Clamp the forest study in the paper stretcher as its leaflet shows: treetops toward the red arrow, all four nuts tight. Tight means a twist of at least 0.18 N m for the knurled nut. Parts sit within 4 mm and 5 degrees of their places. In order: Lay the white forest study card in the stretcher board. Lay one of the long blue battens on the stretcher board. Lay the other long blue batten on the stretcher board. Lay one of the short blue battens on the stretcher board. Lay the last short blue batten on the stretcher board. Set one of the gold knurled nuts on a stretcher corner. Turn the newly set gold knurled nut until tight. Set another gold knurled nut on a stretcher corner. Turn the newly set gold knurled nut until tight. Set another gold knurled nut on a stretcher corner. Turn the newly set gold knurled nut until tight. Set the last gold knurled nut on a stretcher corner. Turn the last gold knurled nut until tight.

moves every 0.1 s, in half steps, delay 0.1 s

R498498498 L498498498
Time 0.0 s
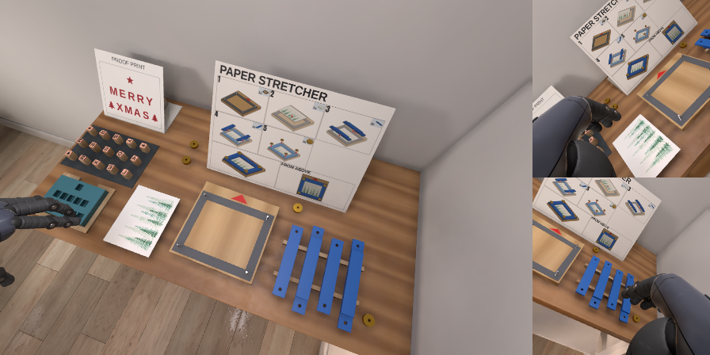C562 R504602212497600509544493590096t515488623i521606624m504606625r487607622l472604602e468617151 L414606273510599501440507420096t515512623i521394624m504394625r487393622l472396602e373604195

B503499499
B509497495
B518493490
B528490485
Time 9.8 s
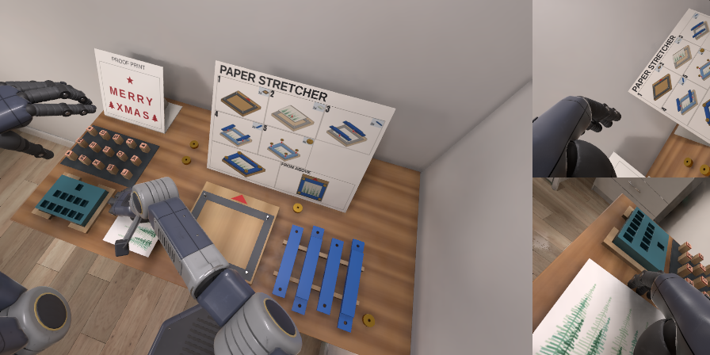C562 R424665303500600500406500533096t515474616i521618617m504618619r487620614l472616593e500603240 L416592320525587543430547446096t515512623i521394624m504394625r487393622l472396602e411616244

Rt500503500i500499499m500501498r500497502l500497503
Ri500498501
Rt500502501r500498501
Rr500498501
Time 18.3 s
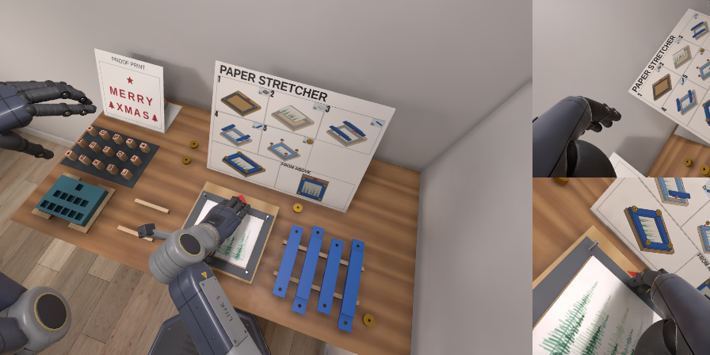C562 R478661295510599494533502594096t515471613i521623614m504623614r487623611l471619590e510616208 L416592320525587543430547446096t515512623i521394624m504394625r487393622l472396602e411616244

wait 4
R500500498
Rm501499501
hold
hold
R498500498
R498500496
R499500494
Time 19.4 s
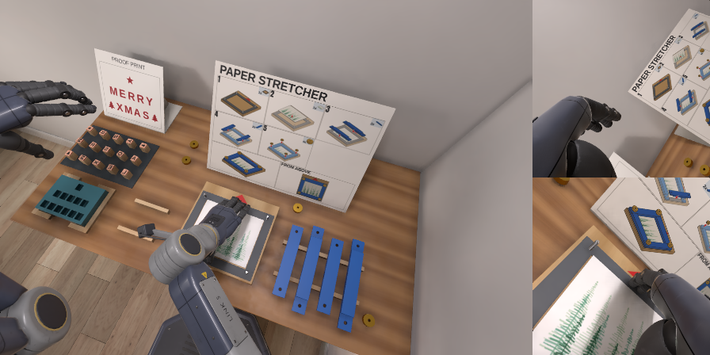C562 R478661295510599494533502594096t515471613i521623614m504623615r487623611l471619590e510616208 L416592320525587543430547446096t515512623i521394624m504394625r487393622l472396602e411616244

R499500492
R499500492
hold
R500500496m500498501
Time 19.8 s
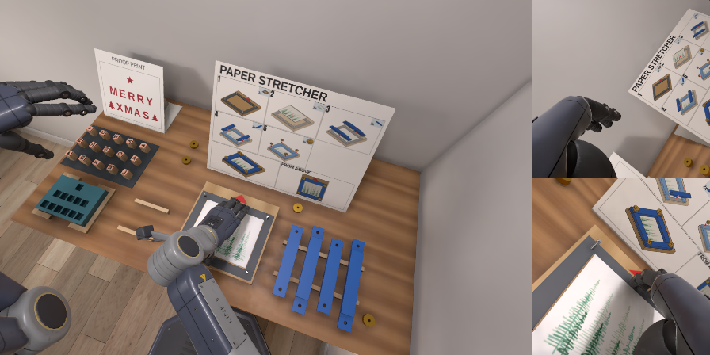C562 R477661294510599494533502594096t515471613i521623614m504624615r487623611l471619590e510616208 L416592320525587543430547446096t515512623i521394624m504394625r487393622l472396602e411616244

R500500496
hold
Rm500498500
R500498498
R500484498m500498500
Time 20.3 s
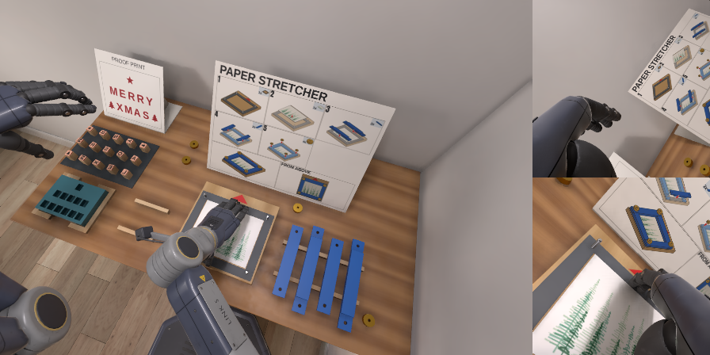C562 R477661294510599494533502594096t515471613i521623614m504623615r487623611l471619590e510616207 L416592320525587543430547446096t515512623i521394624m504394625r487393622l472396602e411616244

R502466498
R502444498m500501500
R500430498
R500438498
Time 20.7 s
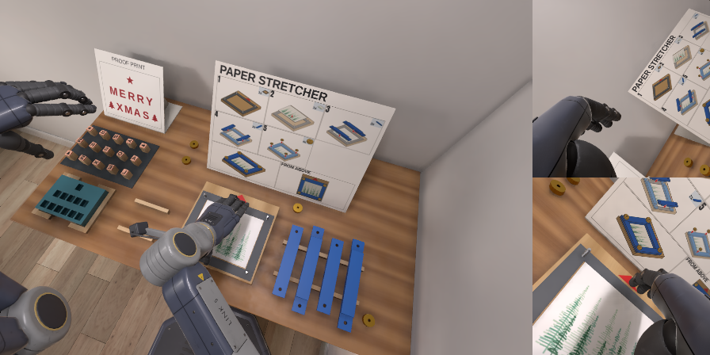C562 R478653293510599494533502594096t515471613i521623614m504622615r487623611l471619590e510616208 L416592320525587543430547446096t515512623i521394624m504394625r487393622l472396602e411616244

R500456498
R500478498498500500500
hold
R502498498
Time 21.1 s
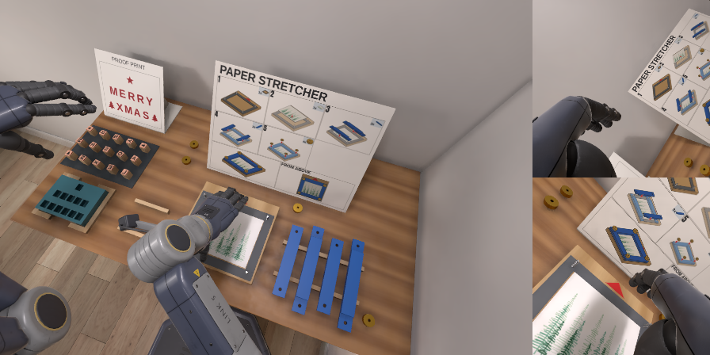C562 R477645293510599494533503594096t515471613i521623614m504623615r487623611l471619590e510615211 L416592320525587543430547446096t515512623i521394624m504394625r487393622l472396602e411616244

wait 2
R500500498t500502501i500497502m500499501
Rt501506505i500492506m500495504r500497502l500499501
Rt500512508i500487509m500490508r500492506l500496504
Rt500514508i500487508m500489508r500491507l500491508
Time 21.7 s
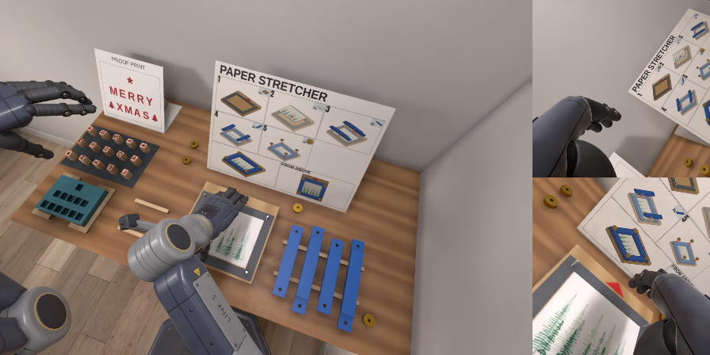C562 R477645293510599493533503594096t515473615i521620616m504621616r487623611l471619590e510615212 L416592320525587543430547446096t515512623i521394624m504394625r487393622l472396602e411616244

Rt502511505i500490505m500488507r500488508l500489510
Rt500506502r500490505l500492506
Rt500503501l500495504
Rl501497502
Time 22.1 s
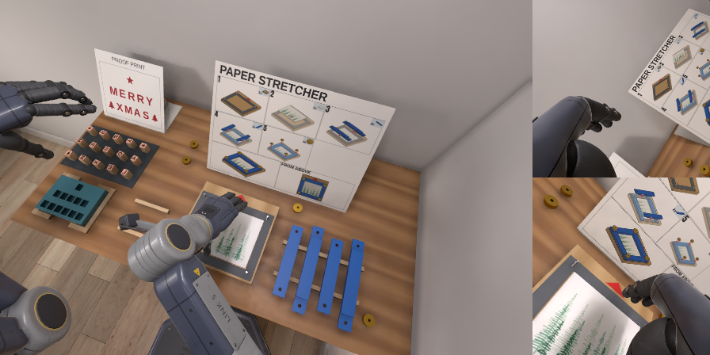C562 R477645293510599493533503594096t516487623i521607624m504608625r487610620l471608600e510615212 L416592320525587543430547446096t515512623i521394624m504394625r487393622l472396602e411616244

R502498498502498500500t499509502i500496502m500496500r500494501l500496502
R506498495504494500500t500516502i500488502m500488500r500487501l501490505
R513496491504490500500t500515501i500488501r500487500
R523494488508482499500t500511500i500488500m500489500r500489500
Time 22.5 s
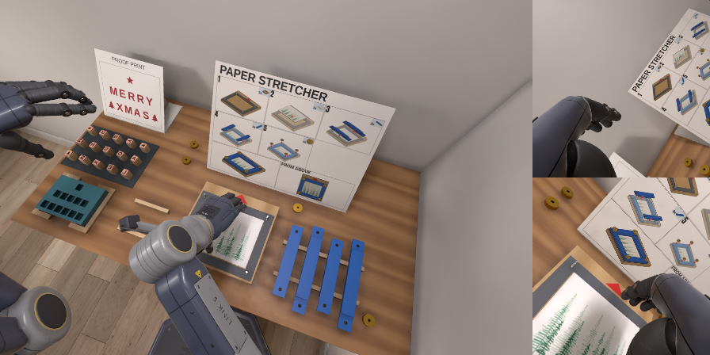C562 R478645293510599495531502595091t515496625i521601626m504602626r487601622l472601604e510616210 L416592320525587543430547446096t515512623i521394624m504394625r487393622l472396602e411616244

R531490485514474499500t500509500i500491500m500489500r500489500l500494503
R538488481516468499500t500511500i500489500m500488500r500488500l500487503
R540488479516466497500t500512500i500489500m500488500r500488500l500482502
R540490479518468498500t500510500i500490500m499488500r500488500
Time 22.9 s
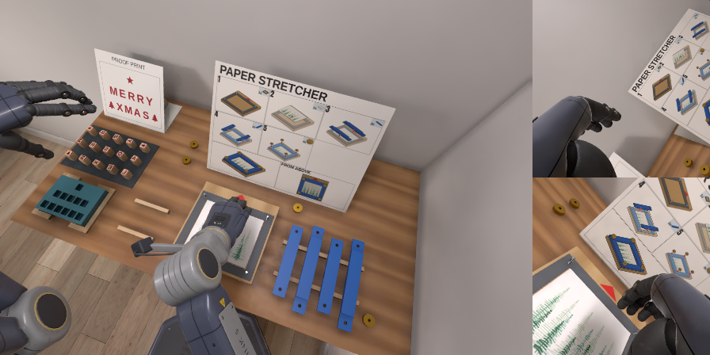C562 R484643291511599505513494599061t515510625i521586626m505586626r487586622l472591609e511617196 L416592320525587543430547446096t515512623i521394624m504394625r487393622l472396602e411616244

R540490479518468500500t500499500i500497500m499496500r500495500l500496500
R542490480516466499500t500502499i500498499m500498499r500495500l500497500
R542490482516466497500i500496500m500496500
R542490482518466498500t500504500i500495500
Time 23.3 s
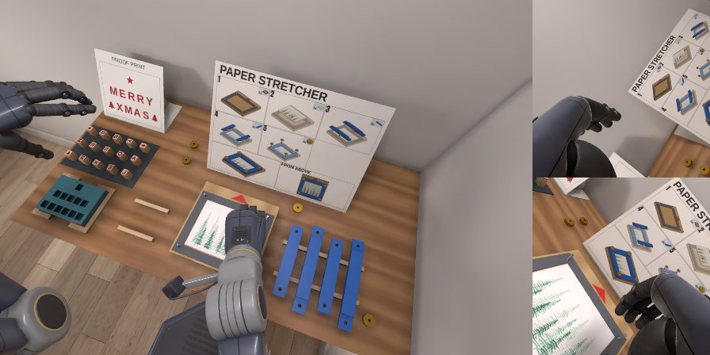C562 R493641287508598520488481597047t515516625i521578626m504577625r487576622l472578609e508614178 L416592320525587543430547446096t515512623i521394624m504394625r487393622l472396602e411616244

R542490482516466497500t500501500i501500500m500500501
R542492482514466497500t500505500i500498500m500500499
R542494482512466495500t500502500m500499500
R542500482505466492500t500503500i500497500m500497500
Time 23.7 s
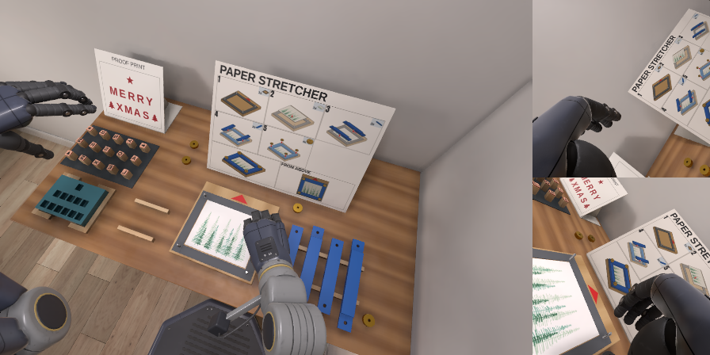C562 R502638284503594533464470588040t515520624i521575625m504575626r487573622l472575609e507611169 L416592320525587543430547446096t515512623i521394624m504394625r487393622l472396602e411616244

R542504484499466492500t500502500i500497500m500497500
R539508485495466490500t500499500i501500500m500499500
R540512483493466487500i500501500
R542512484491466485500i500501500m500501500
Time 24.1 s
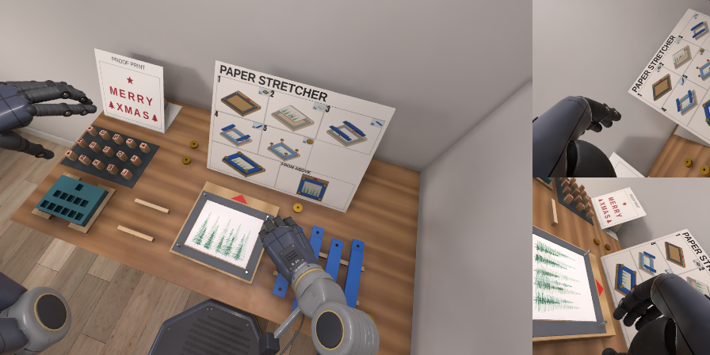C562 R511639281501594534441473576034t515523624i521571625m504572625r487573622l472575609e506613173 L416592320525587543430547446096t515512623i521394624m504394625r487393622l472396602e411616244

R542512484489466485500
R542512484489466487500
R544512484489466487500
R544512484491468485500
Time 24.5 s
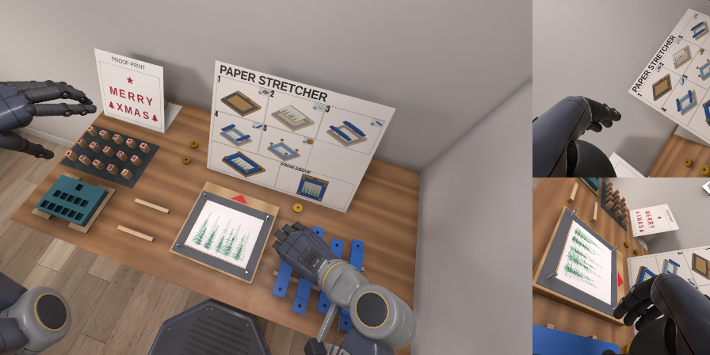C562 R520642277502596528421484560037t515521624i521573626m504573625r487573622l472575609e506616186 L416592320525587543430547446096t515512623i521394624m504394625r487393622l472396602e411616244

R540514483491468485500
R535518485491472487500
R529520488493478491500
R517520491495486494500
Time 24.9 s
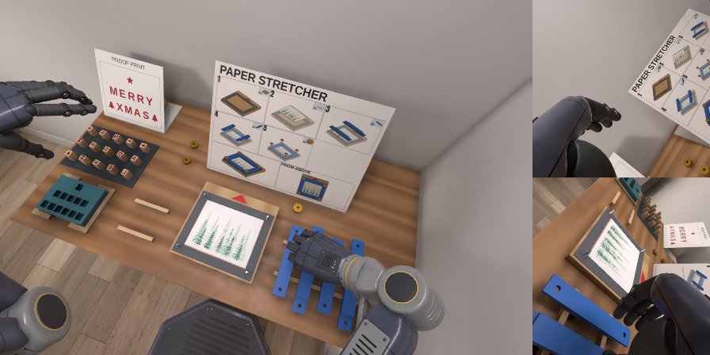C562 R529646274506597524408496540037t515521624i521573625m504573625r487573622l472575609e506617199 L416592320525587543430547446096t515512623i521394624m504394625r487393622l472396602e411616244

R508516495496492496500
R502510496
hold
hold
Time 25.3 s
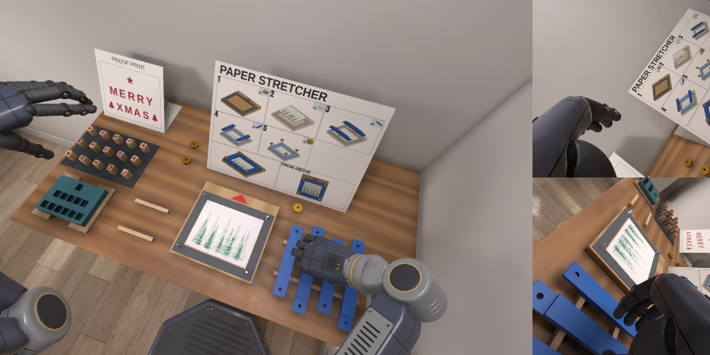C562 R532649273507597521406500533037t515521624i521573625m504573625r487573622l472575609e507617202 L416592320525587543430547446096t515512623i521394624m504394625r487393622l472396602e411616244

hold
hold
R498506498
R498516498
R498526498
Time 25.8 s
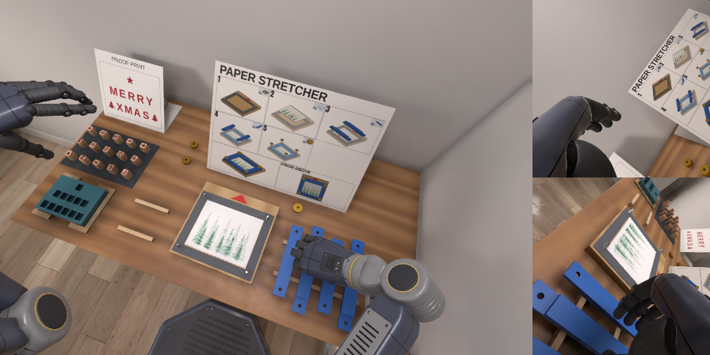C562 R531650273507597521406500533037t515521624i521573625m504573625r487573622l472575609e507617201 L416592320525587543430547446096t515512623i521394624m504394625r487393622l472396602e411616244

R498534496
R498536496502500500500
R498532498
R498522498
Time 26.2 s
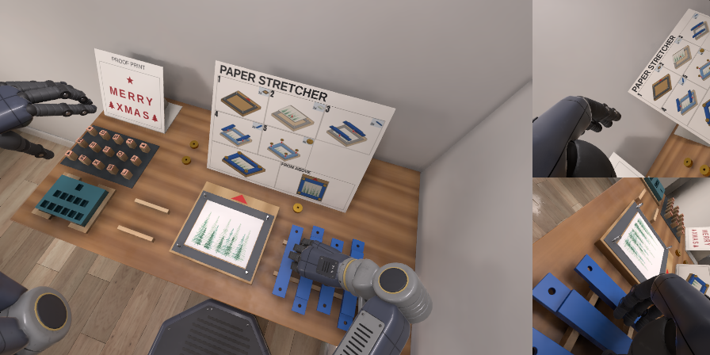C562 R531658273507597522406500533037t515521624i521573625m504573625r487573622l472575609e506617199 L416592320525587543430547446096t515512623i521394624m504394625r487393622l472396602e411616244

R500514498
hold
R500504498
hold
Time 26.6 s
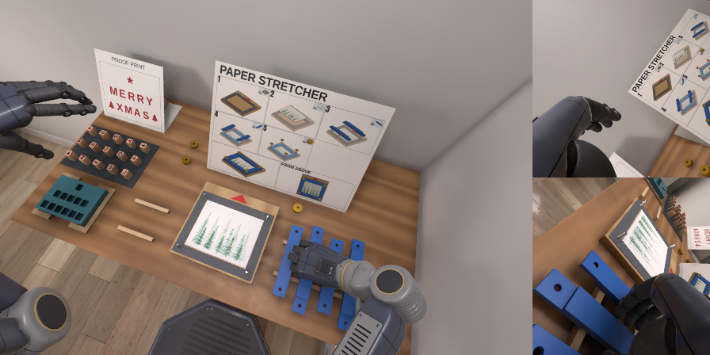C562 R531660273507597522406499533036t515521624i521573625m504571625r487573622l472575609e506617199 L416592320525587543430547446096t515512623i521394624m504394625r487393622l472396602e411616244

hold
Rm500503501
Rt500505500i500495500m500496501r500495500l500495500
hold
Ri500494500m500495500r500495500l500495500
Rt500504500i500494500m500494500r500495500l500495500
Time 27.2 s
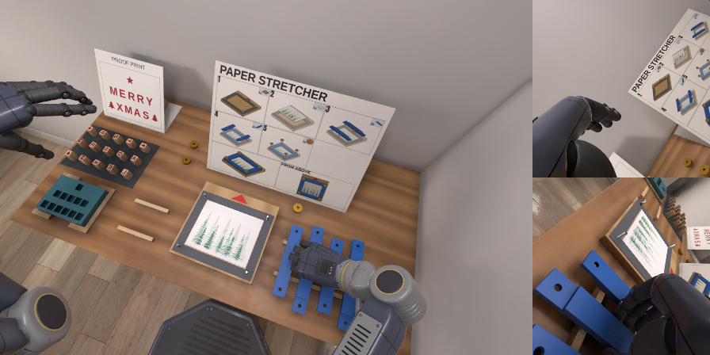C562 R531660273507597522406499533030t515524624i521569626m504569626r487570622l472572609e506617199 L416592320525587543430547446096t515512623i521394624m504394625r487393622l472396602e411616244

Rt499500500i500499500m500499500r500494500l500494500
Rt500505499i500498499m500499499r500494500l500494500
Rt501510498i500497499
Rt501513497i500495499m501498499
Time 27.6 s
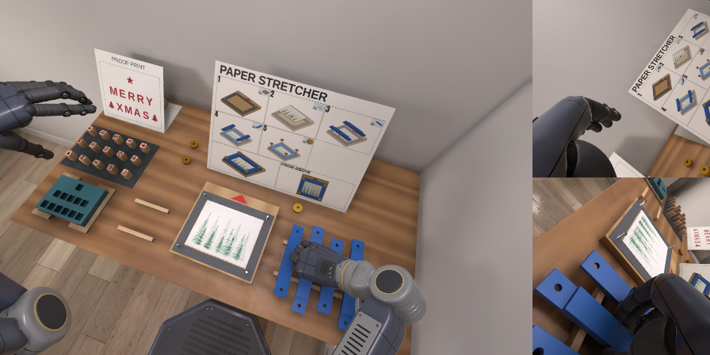C562 R531660273507597522406499533028t515524625i521567626m504567626r487564622l472565609e506617199 L416592320525587543430547446096t515512623i521394624m504394625r487393622l472396602e411616244

hold
Ri500493498m500496499r501497499l500499500
R500500498
R500496498
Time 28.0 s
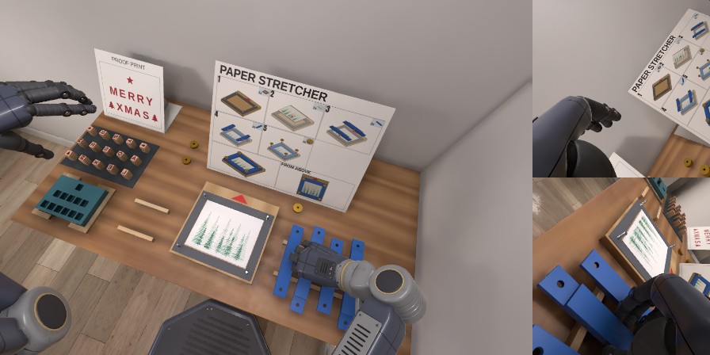C562 R531660273507597522406499533026t516526624i521567626m504567625r487563622l472563609e506617199 L416592320525587543430547446096t515512623i521394624m504394625r487393622l472396602e411616244

R500490498
R500476498t500510498i499494499m500497500r500498499
R500462498t499508498i499495499
R500452498r499500500
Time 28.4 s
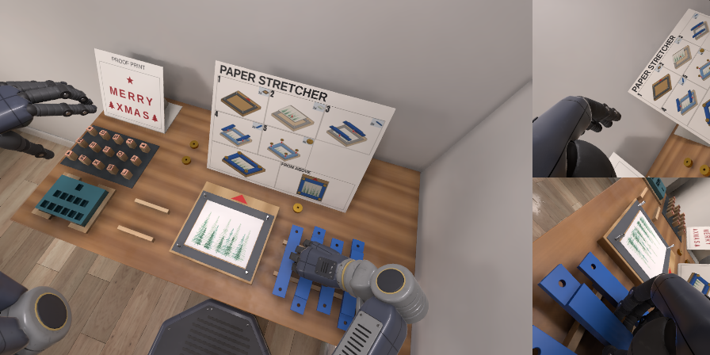C562 R531658273507597522406500533026t516526624i521567625m504567625r488562622l472562609e506617199 L416592320525587543430547446096t515512623i521394624m504394625r487393622l472396602e411616244

R500450498
R500458498
R500474498
R498488498
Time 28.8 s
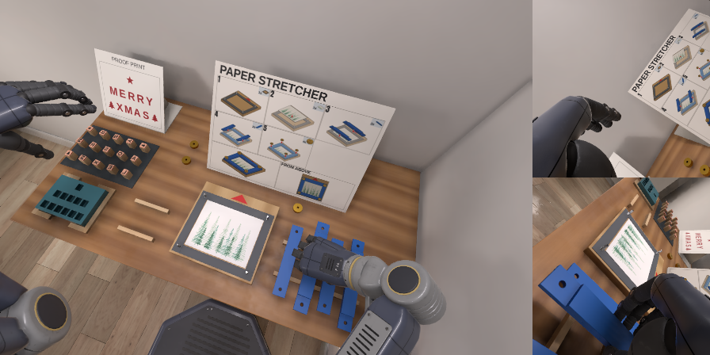C562 R531648273507597522406500533026t515526624i521567626m503567626r487562622l472562609e507617201 L416592320525587543430547446096t515512623i521394624m504394625r487393622l472396602e411616244

R500496498
hold
R500500498
R498498500500502500500
R492496505500506500500
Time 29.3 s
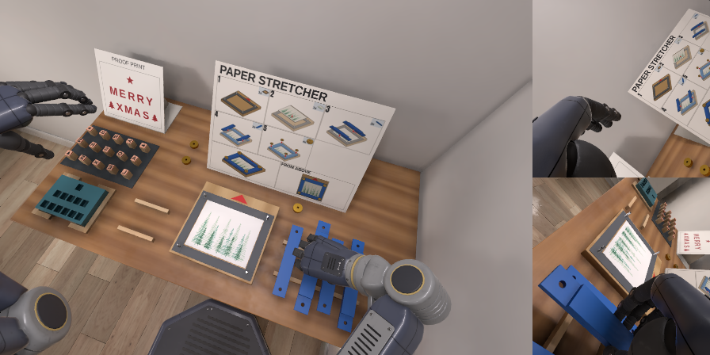C562 R531647272507597522406500533026t515526624i521567626m503567626r487562622l472562609e507617201 L416592320525587543430547446096t515512623i521394624m504394625r487393622l472396602e411616244

R483492511500514500500
R474490518500524500500
R468486523500530500500
R464484527500534500500r501499500
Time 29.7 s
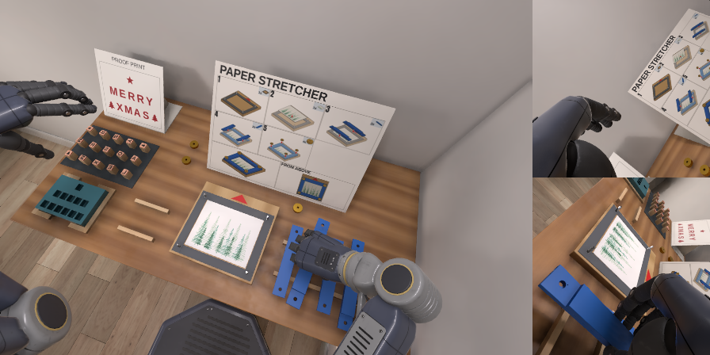C562 R528646275510597521410500543026t515526624i521567626m503567626r487562622l472562609e506617198 L416592320525587543430547446096t515512623i521394624m504394625r487393622l472396602e411616244

R461484529500536500500
R461482531502536500500
R463482531502536500500
R461484529500536500500
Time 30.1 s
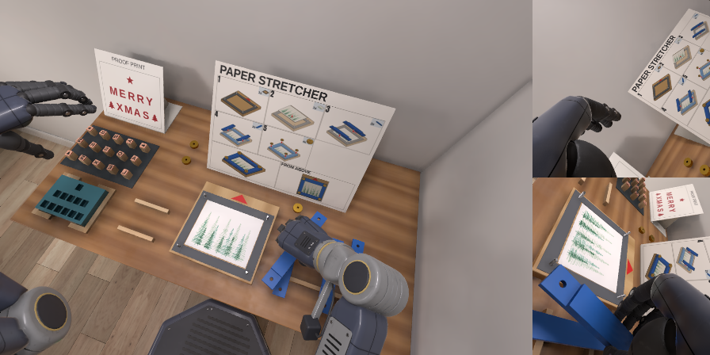C562 R520642282515597517424500565026t515526624i521567626m503567626r488562622l472562609e507617193 L416592320525587543430547446096t515512623i521394624m504394625r487393622l472396602e411616244

R461482529500536500500
R461482531502536500500
R461486531502536500500
R461492529500536500500
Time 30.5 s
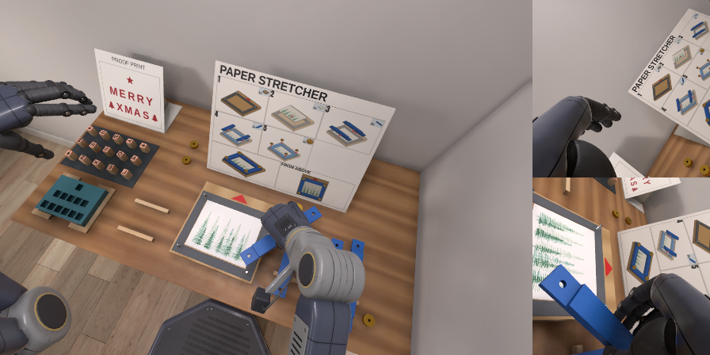C562 R512639289519597512445500583026t515526624i521567626m503567626r488562622l472562609e508617192 L416592320525587543430547446096t515512623i521394624m504394625r487393622l472396602e411616244

R463498529500538500500
R463504531502538500500
R461510531502536500500
R461512531500536500500t501510498m501496498
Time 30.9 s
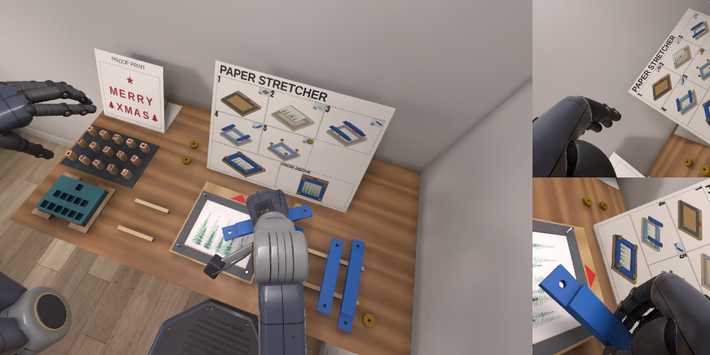C562 R504638296522597507470500595026t515526624i521567626m503567626r488562622l472562609e508617197 L416592320525587543430547446096t515512623i521394624m504394625r487393622l472396602e411616244

R463512531500536500500t501511497i500494498r500498499
R463512531502536500500t501512497i500493498
R463514529502536500500t500510498i500494499m500497499r500499500
R463514529500536502500t500511498
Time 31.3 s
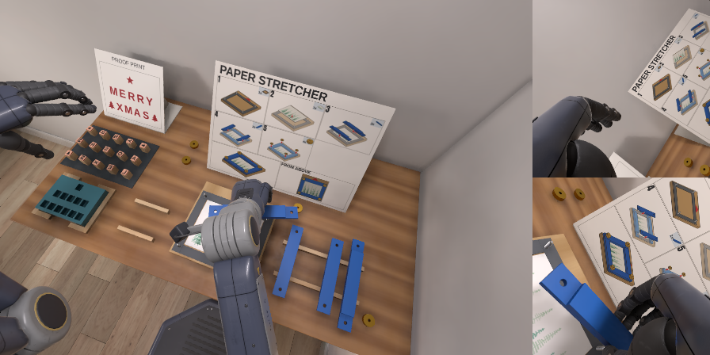C562 R496641303523597501497500600026t516526624i521567625m504566625r488561621l472562609e505616205 L416592320525587543430547446096t515512623i521394624m504394625r487393622l472396602e411616244

R463514529500536502500
R463514529502536500500i500493498e462486547
R468518525502530500500i500494498
R477526516500522500500i500493498m500496498r500498499
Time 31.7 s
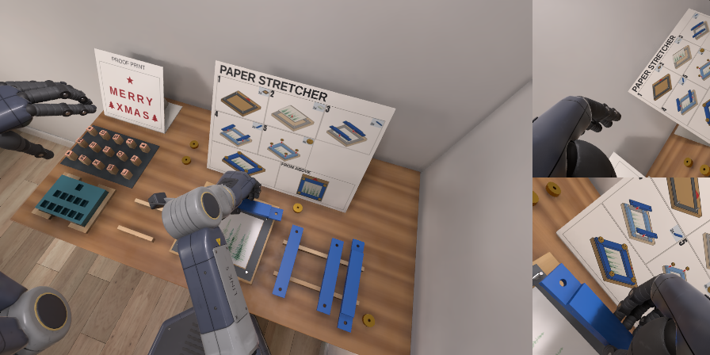C562 R488645309522597495524500597026t516526624i521567626m504567626r488562622l472562609e499614216 L416592320525587543430547446096t515512623i521394624m504394625r487393622l472396602e411616244

R487530509500514500500t500510498i500494499
R496526504t500508498i500495499m500497499r500499500
R500518500
R502508496
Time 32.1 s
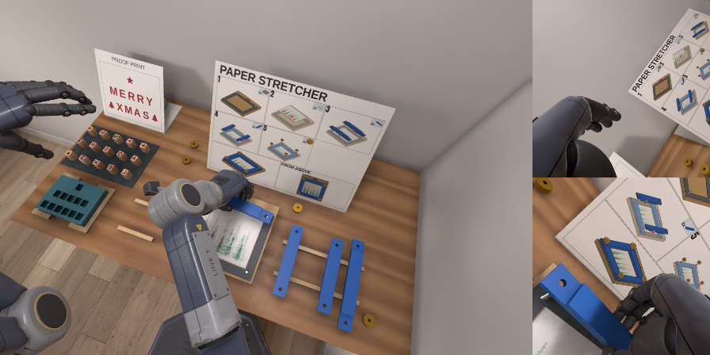C562 R484651312521597492535500594026t516526625i521567626m504566625r488561622l472562609e496612220 L416592320525587543430547446096t515512623i521394624m504394625r487393622l472396602e411616244

hold
hold
R500500498500500498500
R502500498500498496500
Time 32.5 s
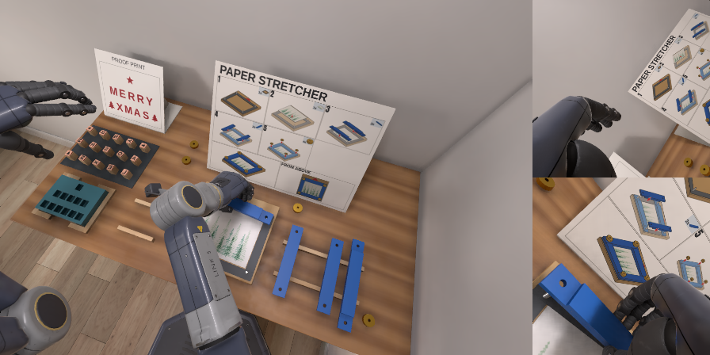C562 R484652312521597492535500594026t516525624i521566626m504566625r488561622l472562609e496612220 L416592320525587543430547446096t515512623i521394624m504394625r487393622l472396602e411616244

R502500498499496494500
R500502498499496494500
R500500498499496494500
R500500498500496496500
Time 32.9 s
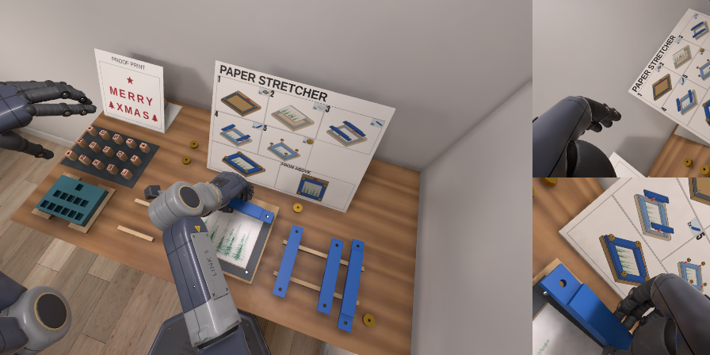C562 R484653312525596492533499594026t516525624i521566626m504566625r488561622l472562609e496612220 L416592320525587543430547446096t515512623i521394624m504394625r487393622l472396602e411616244

hold
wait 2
R502498496
hold
R502500496
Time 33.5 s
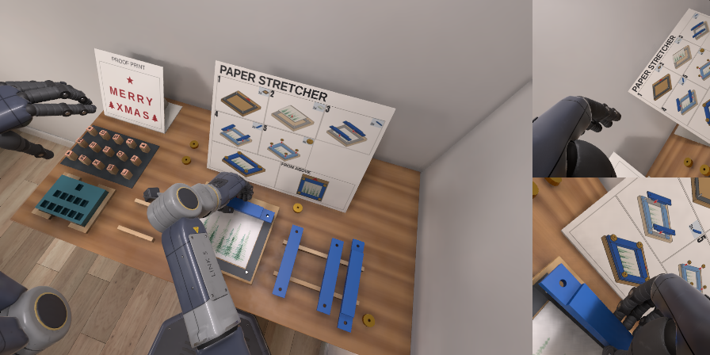C562 R484653312527596492531499595026t516525624i521566626m504566625r488561622l472562609e496612220 L416592320525587543430547446096t515512623i521394624m504394625r487393622l472396602e411616244

R502502496498498500500
R500506496
R500506498
R500506498
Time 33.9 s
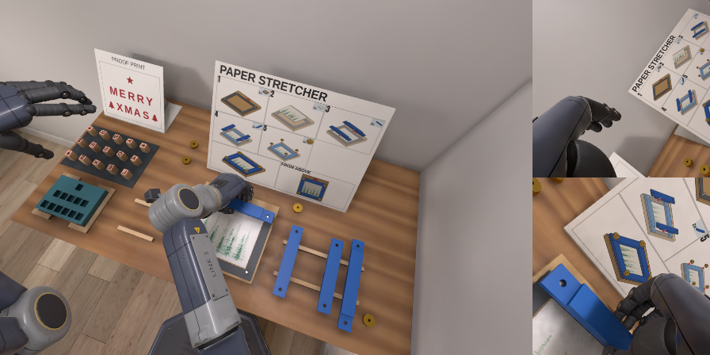C562 R484654312527596492530500595026t516525624i521566626m504566625r488561622l472562609e496612220 L416592320525587543430547446096t515512623i521394624m504394625r487393622l472396602e411616244

R502504498
hold
hold
hold
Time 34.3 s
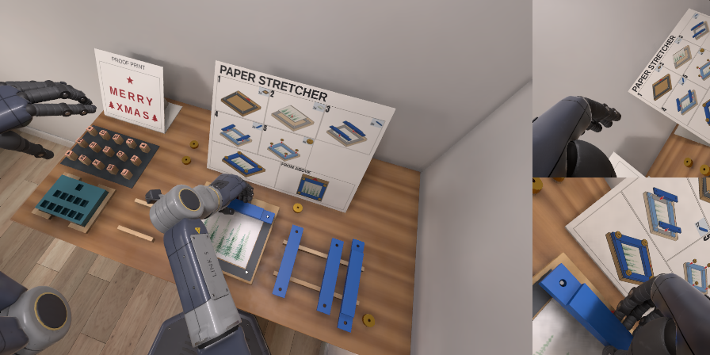C562 R485655312527596492530500595026t516525624i521567626m504566625r488561622l472562609e496612220 L416592320525587543430547446096t515512623i521394624m504394625r487393622l472396602e411616244

R500500498
R500504498500500498500t499508498m500498499r500499499
R500506498
R500508500
R500510500
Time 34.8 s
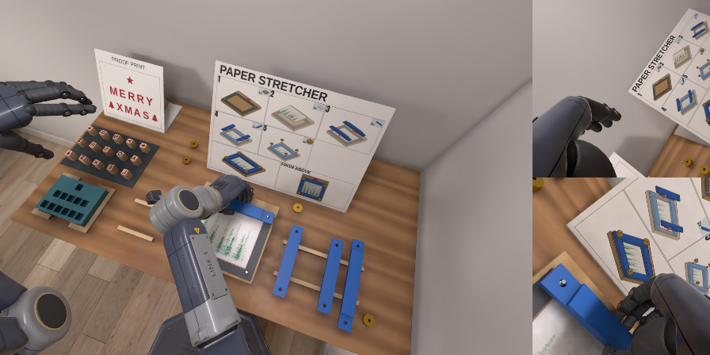C562 R485656312528596492530499595026t516525624i521566626m504566625r487561622l472562609e496612220 L416592320525587543430547446096t515512623i521394624m504394625r487393622l472396602e411616244

R500510498502500498500
R502508498
R502508498500500500500
hold
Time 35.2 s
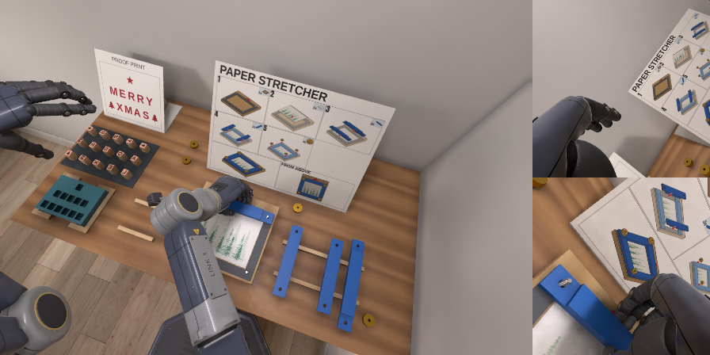C562 R484658312529595492530498595026t515525624i521566626m504566625r487561621l472562609e496612220 L416592320525587543430547446096t515512623i521394624m504394625r487393622l472396602e411616244

hold
Rt499511498
Rt500512498i500495499
R500498498t500512497i500494498m501497499
hold
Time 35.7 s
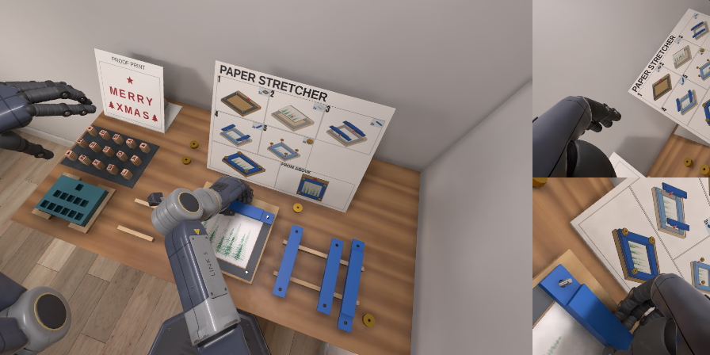C562 R484658312529595492530499595026t515526624i521566625m504566625r487561621l472562609e496612220 L416592320525587543430547446096t515512623i521394624m504394625r487393622l472396602e411616244

hold
hold
Rt500510498i500495499r500499500
R502500498t500504500i500498500m500499500
Rt500499500i500501500m500501500r500501500
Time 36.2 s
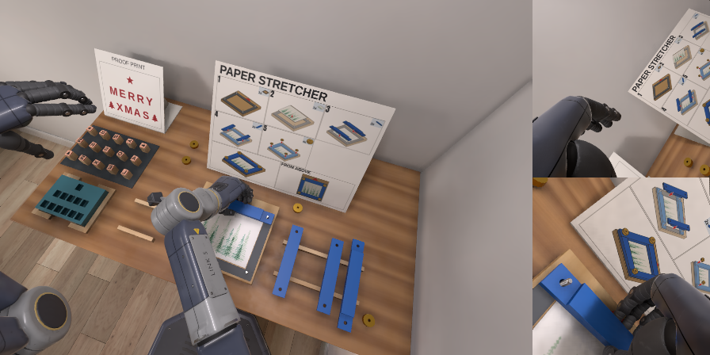C562 R484658312529595492530499595026t516526624i521567625m505566625r487561621l472562609e496612220 L416592320525587543430547446096t515512623i521394624m504394625r487393622l472396602e411616244

Rt500498500i500502500m500502500r500502500l500502500
Rt500497500i500503500m500503500r500504500l500504500
Rt500496500i500504500m500504500r500505500l500505500
Rt500494500i500507500m500506500r500511500l500511500
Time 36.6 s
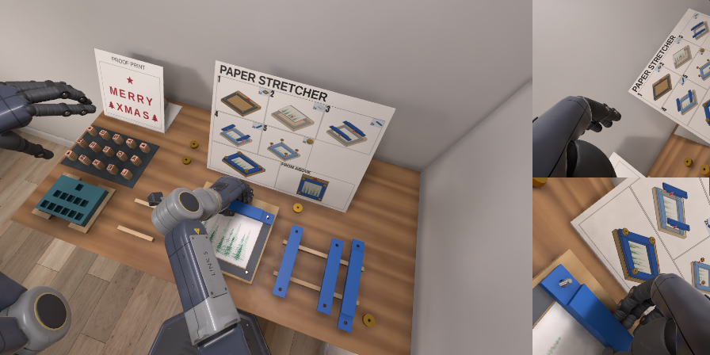C562 R484658313529595492530499595030t516523624i521568625m505568625r487563621l472564609e496612220 L416592320525587543430547446096t515512623i521394624m504394625r487393622l472396602e411616244

Ri500507500r500510500l500511500
Rt500496500i500506500
Ri499504500
R500498498t500498500
